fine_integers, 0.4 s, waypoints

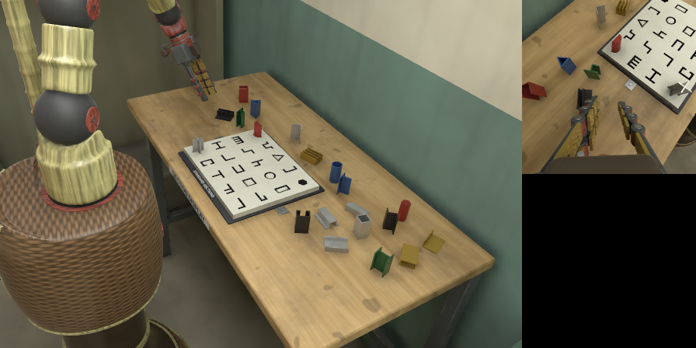R 458 422 128, 33 -28 -90, -64 -77 1, 34. Base. Camera 70 -939 876, 32 72 -61, 93 -37 4
45755,42158,12846,27466,-9879,6255,3376,0,0,0

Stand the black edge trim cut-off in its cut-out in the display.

49426,49590,8158,26198,-9549,8774,3377,-7,0,1
